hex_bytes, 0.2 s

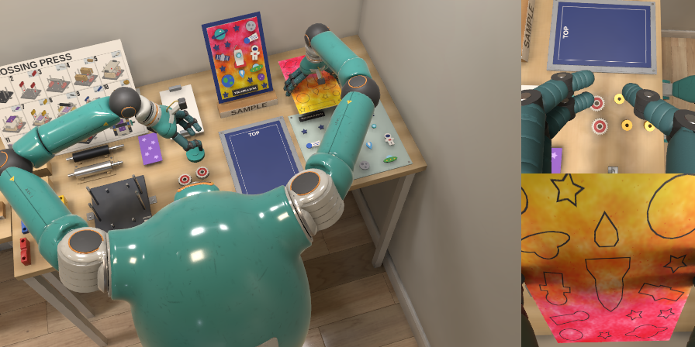R 104 1337 1153, -3 99 11, -96 1 -27, 126, tips 0 -83 140, 12 83 140, -12 83 140. L -224 1162 838, 56 81 16, 26 1 -97, 26, tips 0 22 145, 12 -21 146, -12 -21 146. Base. Camera 1381, -4 85 53, 100 4 0

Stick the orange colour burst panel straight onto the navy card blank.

800800800800800800000800800800800800800800800800800800800800800800CAE80080080080080080080080080080E7F1800
